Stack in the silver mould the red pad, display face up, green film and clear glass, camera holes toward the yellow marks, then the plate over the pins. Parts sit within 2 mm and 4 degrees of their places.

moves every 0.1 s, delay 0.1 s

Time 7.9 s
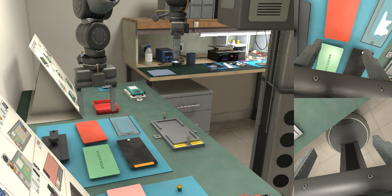C519 R527550525500600500505500600110e499455572 L461577441501600500592499539080e501476408

hold
hold
hold
hold
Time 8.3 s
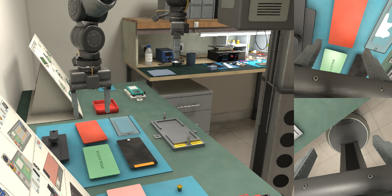C519 R527550525500600500505500600110e499455572 L459578442500600500592500539080e501477409

L497504506
L495510512
L492518520
L491524523
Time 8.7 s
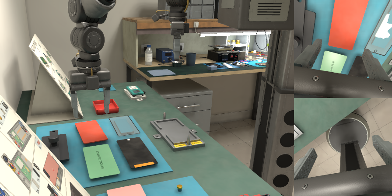C519 R527550525500600500505500600110e499455572 L458581444500600500592500539080e499479413

L492529521
L494529515
L496526508
L498522504
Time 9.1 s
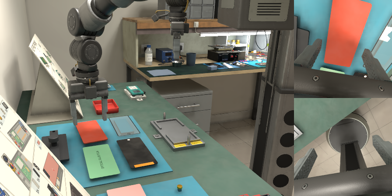C519 R527550525500600500505500600110e499455572 L455591451500600500592500539080e496487422

L500517501
L500511500
L500506500
hold
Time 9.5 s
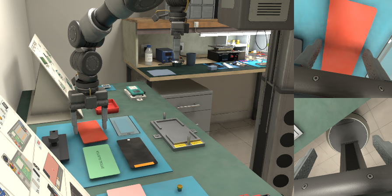C519 R527550525500600500505500600110e499455572 L455597452500600500592500539080e496491424

hold
hold
L500499500500499500460
L500499500500499500460
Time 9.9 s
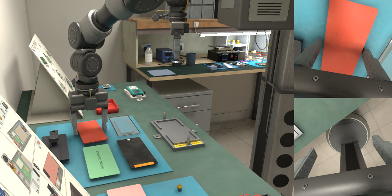C519 R527550525500600500505500600110e499455572 L455597452500600500592500540078e496491424

L500500500500500500460
L500500500500500500490
L501498500500500500490
L501490500500500500490
L504480500
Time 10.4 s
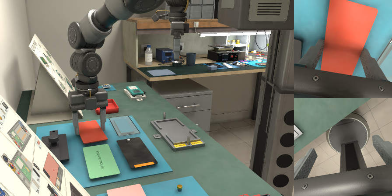C519 R527550525500600500505500600110e499455572 L455597452500600500592500540071e496491423

L513469500e501475484
L526465500499500499500
L541471501500501499500
L552483501500502498500
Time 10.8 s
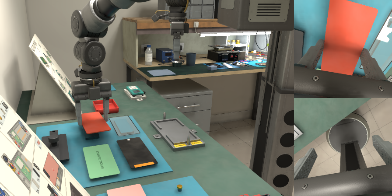C519 R527550525500600500505500600110e499455572 L461586452500600499592501540071e498481415

L558494500500502497500
L560499500500502497500
L561500501500502497500e511501481
L561500501500502497500e510502484
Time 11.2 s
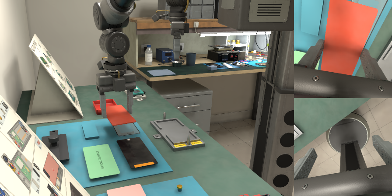C519 R527550525500600500505500600110e499455572 L482583452502600500593498537071e503481405

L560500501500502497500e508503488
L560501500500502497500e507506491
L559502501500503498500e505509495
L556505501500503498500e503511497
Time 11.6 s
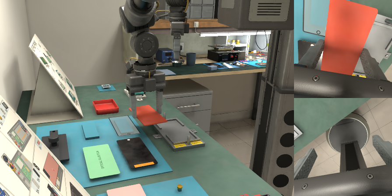C519 R527550525500600500505500600110e499455572 L505583453505600499594496535071e506483401

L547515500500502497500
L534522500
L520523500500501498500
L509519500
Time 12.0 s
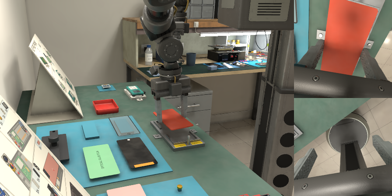C519 R527550525500600500505500600110e499455572 L521589453507600499594493533062e507490402

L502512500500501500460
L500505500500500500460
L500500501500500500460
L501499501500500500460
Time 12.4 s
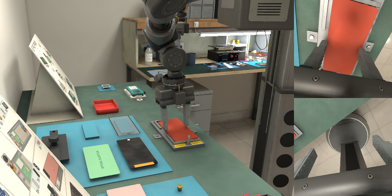C519 R527550525500600500505500600110e499455572 L523593453508600499595493532046e507493402

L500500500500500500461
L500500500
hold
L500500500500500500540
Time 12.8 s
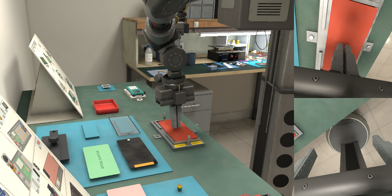C519 R527550525500600500505500600110e499455572 L523593453508600499594493532000e507493402

L500500500500500500540
L500500500500500500540
L500500500500500500540
L500500500500500500540
